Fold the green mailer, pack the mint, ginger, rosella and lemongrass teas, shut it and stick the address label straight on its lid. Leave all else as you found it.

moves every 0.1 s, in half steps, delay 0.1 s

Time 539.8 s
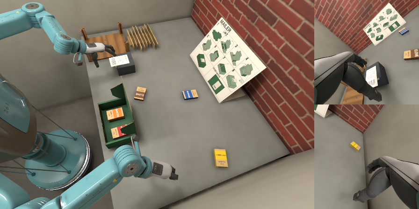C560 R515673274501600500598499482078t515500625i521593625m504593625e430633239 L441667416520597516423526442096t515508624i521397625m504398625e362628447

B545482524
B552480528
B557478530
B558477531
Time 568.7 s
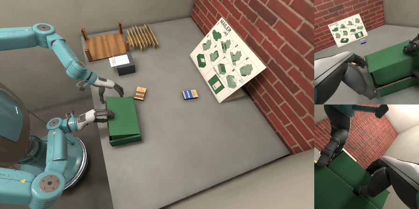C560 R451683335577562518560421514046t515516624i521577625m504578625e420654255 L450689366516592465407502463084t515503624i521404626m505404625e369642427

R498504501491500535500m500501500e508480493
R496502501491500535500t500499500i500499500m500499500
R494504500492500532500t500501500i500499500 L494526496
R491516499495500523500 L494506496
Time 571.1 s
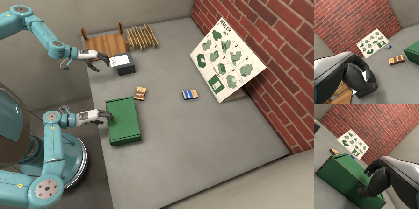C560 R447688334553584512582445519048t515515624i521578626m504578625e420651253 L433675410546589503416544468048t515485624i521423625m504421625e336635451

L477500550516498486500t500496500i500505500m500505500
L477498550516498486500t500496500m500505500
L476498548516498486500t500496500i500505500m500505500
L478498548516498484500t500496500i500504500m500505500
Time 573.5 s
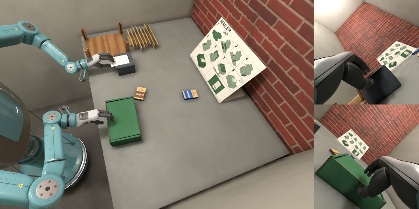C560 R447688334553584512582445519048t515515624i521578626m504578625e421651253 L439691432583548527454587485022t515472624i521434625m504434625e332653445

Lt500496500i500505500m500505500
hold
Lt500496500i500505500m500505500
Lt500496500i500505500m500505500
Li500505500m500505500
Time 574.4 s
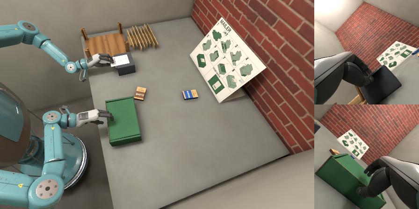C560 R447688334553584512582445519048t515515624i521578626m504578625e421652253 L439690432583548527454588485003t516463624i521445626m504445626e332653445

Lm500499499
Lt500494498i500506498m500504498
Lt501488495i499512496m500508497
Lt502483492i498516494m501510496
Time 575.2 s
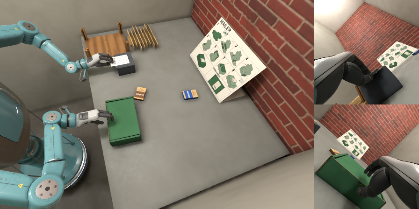C560 R447688334553584512582446520048t515515624i521578626m504578625e421650253 L439690432584548527455588485000t515460623i518448625m505447625e332653445

R527452486491478510500t501512499i500492499m500497500e510442450 L490438497m500507497
R534476482487470513500t500505500i500495500m500496500 L490416497
R542490481486466515500t500504500i500495500m500496500 L497404499e482454523
R542492481486466515500t500502500i500496500m500496500 L499410492e489458518
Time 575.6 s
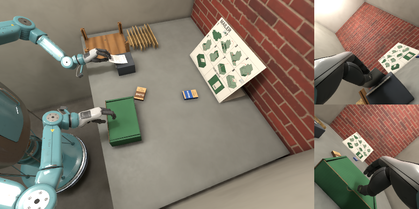C560 R453680331544589514580454538036t515522624i521572625m504575625e422638241 L438676431583549527454587485000t516459623i518449625m505449625e328645450

R542490481486466515500t500503500i500495500m500496500 L506442456501502497500e513488502
R542490481486466515500t500503500i500495500m500496500 L514480419502502493500e540522482
R542492481486466515500t500503500i500496500m500496500 L520504398501502491500e560542467
R540492482486466515500t500503500i500495500m500496500 L519508394502502493500e563544461
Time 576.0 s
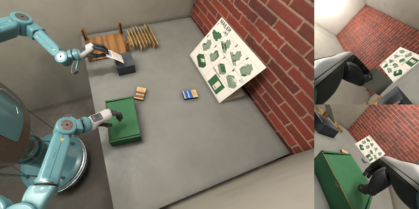C560 R461679327531594513573468561029t515525624i521567625m504570625e421628233 L440666420585546527456589486000t516459623i518449625m505449625e335647447

R540492482486464515500t500503500i500496500m500496500 L519508394504502492500t501485494m500504498e563544455
R540492482486464515500t500503500i500495500m500496500 L519506394504504492500e561542449
R542492481486466515500t499504500i500496500m500496500 L519506396502504493500e559540444
R541492484486466515500i500496500m500496500 L519506396502504493500e560540439
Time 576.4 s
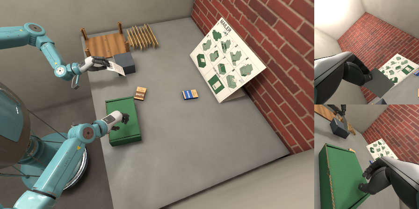C560 R469678323517598509558482580020t516528624i521561625m505565625e421618234 L444667398588541526461591489000t515459623i518449625m504449625e348656437

R541490484486466515500t500504500m500496500 L519506396502502493500e557538432
R541492484486466515500t500504500m500496500 L519506394502502493500e555534426
R539492484486466515500t500504500m500496500 L519504394502504493500e550530424
R535494486486466515500t500502500i500498500m499500500 L517506395502504493500e547528421
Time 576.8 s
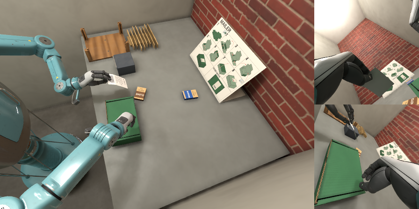C560 R478676319505600502538496592011t515533624i521558625m505560625e425617242 L448668376590536525465593490000t515459623i518449625m504449625e359663422

R520496491491478510500t501507498i500494498m500498499 L519506396502502493500e543522415
Rt500501500i500499500m499500500 L519506396502502493500e539518410
R501500497t500505499i500498499m500498500 L517506395502504493500t500485494i502513494e534514408
Rt500507498i500497499m500497500 L517506395502504493500e529510406
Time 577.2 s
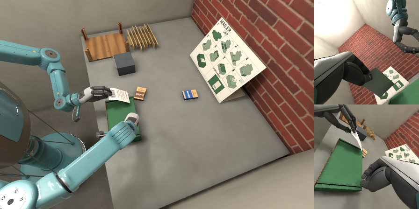C560 R481675317499600497526503597005t516537624i521555625m504559625e426618247 L452669354592531524470595492000t515459623i518449625m504449625e368668403

Rt500498501i500503501m500500501 L519506396502504493500e523510401
L517504403502504493500i498508497e507516403
L510502437e497514436
L503500478
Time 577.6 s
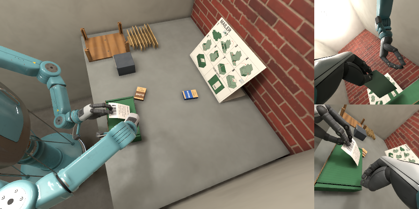C560 R482675317499600497526503596006t515536624i521557625m504558626e426618247 L455670333594526522475597494000t515459623i523450625m504448625e370670384

hold
Lt502485494i498509496m500506497
hold
L500500500
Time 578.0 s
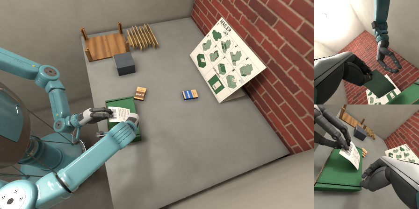C560 R482675317499600497526503596008t515535624i521558626m504558626e426618247 L456670332594526522475597494000t514459623i522450625m504448625e370670384

R499502504 L502502499498498501500
R494508525 L514516497489496499500
R490516550 L523530494483492500500
R487520561 L513540495486494507500
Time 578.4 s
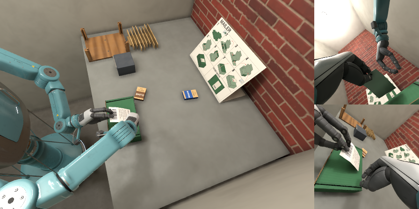C560 R481676321499600497526503596008t515535624i521558626m504558626e427619250 L457672331594527522475596489000t514459623i522450625m504448625e370671379

R488520563 L497544497491498518500
R488520563 L489542499492500526500
R489520559 L489536499491500530500
R493524536 L493530498493500534500e497506510
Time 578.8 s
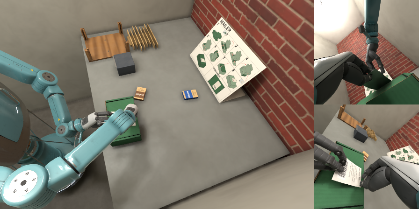C560 R478680334499600497526503596008t515535624i521558626m504558626e428621260 L457682331589541522463591481000t514459623i522450625m504448625e367673378

R498530513 L497526499492500532500t503485494i498510496e505496509
R500530500 L499516498496500520500e506494506
R499526498
R499526498
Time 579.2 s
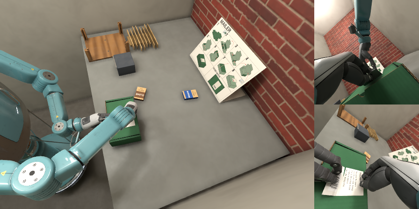C560 R478686337499600497526503596008t515535624i521558626m504558626e428624262 L456687331580557520447582478000t514459623i521450625m504448625e368673379

R499528498
R501522496m500501500
R498518494
R494506494
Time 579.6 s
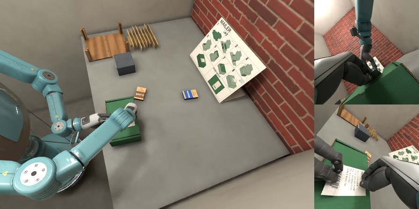C560 R478688337500600498526502596007t515535624i521556625m504557625e428626262 L456687331580557520447582478000t515459623i521450625m504448625e368673379

R487494494i500503501m500502501e500484487
R472494493e497480473
R461498492e497482467 Lt504484494i499510495
R471518489i500500499e498498475
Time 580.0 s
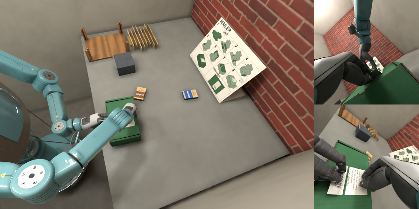C560 R474687336499600497526503596009t515535625i521559626m504559626e428623257 L456687331580557520447582478000t514459623i521450625m504448625e368673379

R489530491m500499500e499512492 L500498500499500503500t503488496i499508497m501505498
R496530493i500499500e499514498 L503498501496500512500t501496498i500503499m500502499e510488505
L504496501494500521500t500501500i500499500m500499500e520478510
R496528493497498503500 L509494501495500527500t500501500m500499500e525470512
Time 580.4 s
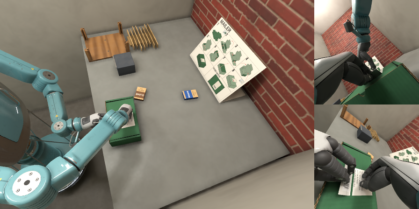C560 R471688336501600499527501596008t515535625i521558625m504558625e428623255 L456686331577561519443579477000t515460623i521449625m504448626e370671380

Rm500501500 L510492503493500530500e527468512
L511494502493500530500i500499500m500499500e529466511
Rt500501499i501500500 L510496503493500530500t500504500i500496500m500496500e529464509
L508500504492500532500t500509500i500489500m500492499e525462506
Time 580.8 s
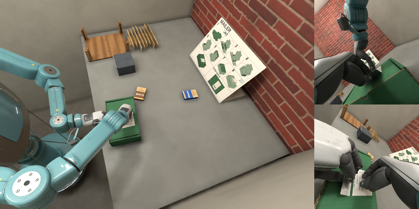C560 R471688336500600499526501596008t515535625i521558625m504558625e428623255 L457686331562576516428564474000t515461623i521448625m504446626e376664382

L505500502493500530500t500512500i500491500e523464505
L502500499496500520500t500511501m500495500e518472504
Rt500501500i500499500 L499500496498500511500t500508500
R495528491t500505499i500497499m500499500 L494498496498500505500t500505500e508486504
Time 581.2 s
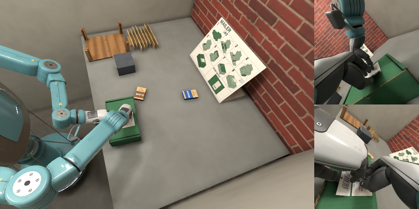C560 R472688336500600500526500596007t515535624i521557625m504558624e428623255 L457686331548587513418550472018t515471624i521438625m504438625e379658383

Rt501508498i499496499m500498500 L494498496498500505500t500504500e508484506
L494498496t499503501
L492498496499500504500t499501501
Rt500504499 L491500499t500495500
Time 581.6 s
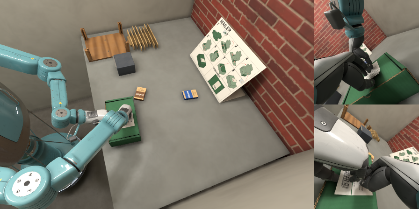C560 R471689335500600499526501597000t516540623i520554624m504555624e428623255 L456686331545588512416547471022t515475624i521438625m504438625e380656384

Rt500501500i500501501m500502501 L486500496t500493500
Rt500499500i501502501 L484500495
Rt500498501i501503501 L484500497
Rm500503501 L491502499
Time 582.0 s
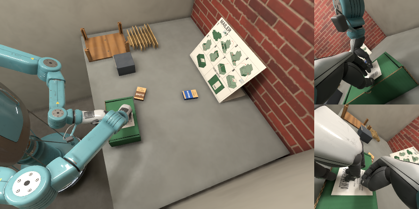C560 R471689335500600499526501597000t516540623i521553624m504554623e428623255 L452686330544589512416546471016t515469624i521438625m504438625e380657384

Rt499497501
Ri500504501
hold
Rt499497501i500503501
Rt499499501i500502501m500502501
Rt499500500i500501501m500501501
L504502501
L506502500
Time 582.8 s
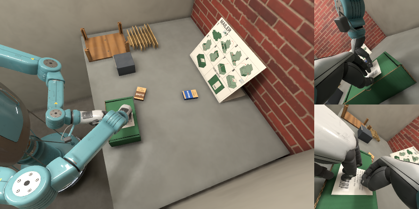C560 R471689335500600498526502597000t516541622i521554623m504555623e428623255 L451686330544589512416546471015t515468624i521438625m504438625e379657384

hold
Rt500499501
Ri500502501 L502502499
hold
R499512496t499498501m500502501 L486488509t500503500i500497500m500498500
